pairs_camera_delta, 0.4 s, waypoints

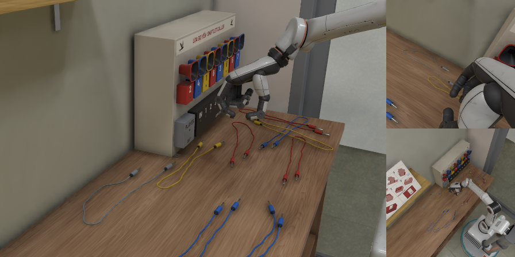R 132 -25 1395, -12 99 8, -97 -14 21, 13, tips 24 41 155, 25 90 157, 9 61 106, -14 57 94, -31 56 85. Base. Camera 684, 4 -93 -37

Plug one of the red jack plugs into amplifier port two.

position x=+4 y=+51 z=+135 rotation rx=-5.5 ry=-3.7 rz=-0.3 grip=-2 thumb thumb_x=+0 thumb_y=+2 thumb_z=+0 index index_x=+0 index_y=-1 index_z=+0 middle middle_x=+0 middle_y=+0 middle_z=+0 ring ring_x=+0 ring_y=+0 ring_z=+1 little little_x=+1 little_y=+0 little_z=+0 | base forward=+0 left=+0 turn_left=+0.0
